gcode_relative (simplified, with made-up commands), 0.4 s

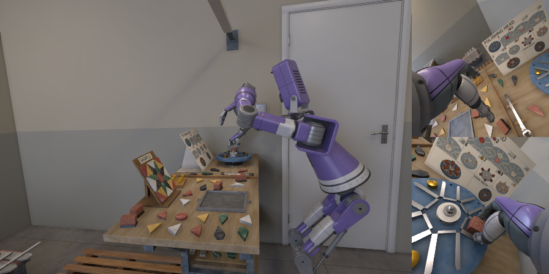R 506 -479 93, 0 0 -100, 100 0 0, 28, tips 15 25 124, 24 67 125, 6 68 125, -10 43 56. L 479 -79 343, 0 0 -100, -100 0 0, 96, tips 15 12 123, 21 -106 124, 4 -106 125, -13 -107 122. Base. Camera 320 1394 480, 21 -97 -15, -98 -21 -5

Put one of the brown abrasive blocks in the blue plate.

T1 G91 G1 X0.6 Y9.2 Z0.0 A0.0 B0.0 C0.0 S12.8
